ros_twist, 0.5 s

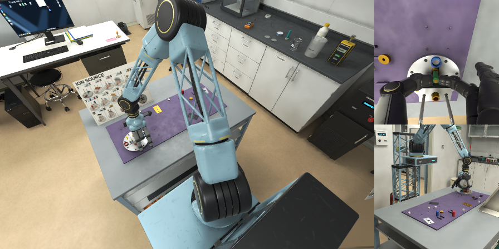R 630 58 55, -7 8 -99, -100 4 7, 6, tips 0 -18 157, 30 98 175, 0 12 159, -30 95 176. Base. Camera 1 158 913, 49 -36 -80, -59 -81 0

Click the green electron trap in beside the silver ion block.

twist: {linear: {x: -0.001, y: 0.003, z: -0.013}, angular: {x: 0.00, y: 0.00, z: 0.00}}
gripper: {position: 0.000}
thumb: {thumb_x: 0.000, thumb_y: 0.000, thumb_z: 0.000}
index: {index_x: 0.000, index_y: 0.000, index_z: 0.000}
middle: {middle_x: 0.000, middle_y: 0.000, middle_z: 0.000}
ring: {ring_x: 0.000, ring_y: 0.000, ring_z: 0.000}
cmd_vel: {linear: {x: 0.000, y: 0.000}, angular: {z: 0.000}}
